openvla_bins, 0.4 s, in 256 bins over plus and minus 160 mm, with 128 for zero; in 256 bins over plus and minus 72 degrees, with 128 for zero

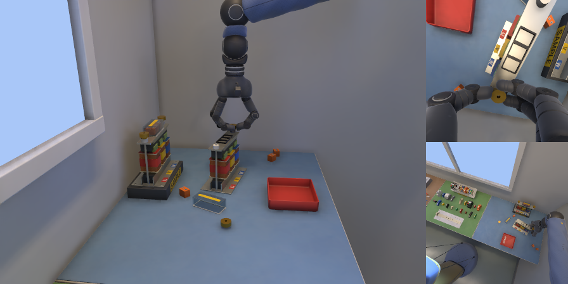R 68 -39 1096, 1 94 34, -100 1 -1, 9, tips 0 -18 157, 15 7 158, -15 21 160. Base. Camera 1322, -1 -94 -34

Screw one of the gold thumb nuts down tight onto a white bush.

128 126 127 128 128 128 1 128 114 136 128 131 130 128 146 138 128 128 128
